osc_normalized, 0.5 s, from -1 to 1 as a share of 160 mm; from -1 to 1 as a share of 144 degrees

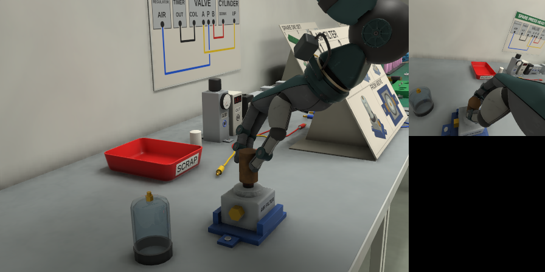R 334 97 103, 18 47 -87, 93 -36 0, 18, tips 15 28 124, 21 62 125, 3 61 125. Camera -24 538 297, 69 -68 -27, -71 -70 -3

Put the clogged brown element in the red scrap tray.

[0.377, -0.007, 0.345, 0.001, -0.001, -0.016, 0.92, 0.000, 0.000, 0.000, 0.000, 0.000, 0.000, 0.000, 0.000, 0.000]
